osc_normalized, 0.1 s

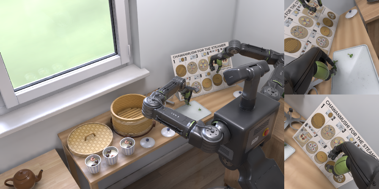R 462 -329 191, -1 1 -100, 100 -1 -1, 21, tips 16 29 125, 23 65 125, 6 65 125, -10 40 66, -22 39 59. L 464 -90 72, 0 0 -100, -33 94 0, 2, tips 15 -34 124, 16 -58 126, 7 -44 73, -10 -40 64, -21 -39 58. Base. Camera -560 1037 1263, 64 -49 -60, -64 -77 -5

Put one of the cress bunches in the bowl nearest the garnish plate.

[0.000, 0.000, 0.000, 0.000, 0.000, 0.000, 0.55, 0.000, 0.000, 0.000, 0.000, 0.000, 0.000, 0.000, 0.000, 0.000, 0.000, 0.000, 0.000, 0.000, 0.000, 0.000, -0.001, 0.109, 0.113, 0.021, 0.007, -0.044, 1.00, 0.000, 0.000, 0.000, 0.000, 0.000, 0.000, 0.000, 0.000, 0.000, 0.000, 0.000, 0.000, 0.000, 0.000, 0.000, 0.000, 0.000, 0.000]
